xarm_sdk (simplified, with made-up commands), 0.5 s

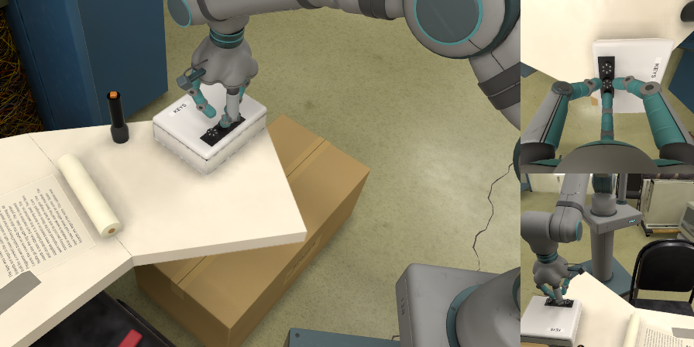R 480 -438 121, 0 0 -100, 42 -91 0, 23, tips 0 -21 179, 19 11 179, -18 11 179. Camera 411 289 843, -2 -63 -78, -99 -9 10
arm.set_servo_cartesian([480.3, -437.6, 120.8, -179.9, -0.1, 24.6])
arm.set_gripper_position(105)
arm.move_thumb(0.0, -21.1, 178.9)
arm.move_index(18.6, 10.8, 178.9)
arm.move_middle(-18.2, 10.6, 179.2)

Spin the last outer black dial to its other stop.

arm.set_servo_cartesian([469.7, -452.5, 121.3, -180.0, -0.1, 77.4])
arm.set_gripper_position(104)
arm.move_thumb(0.0, -21.6, 179.0)
arm.move_index(19.2, 10.9, 179.4)
arm.move_middle(-18.5, 10.1, 178.9)
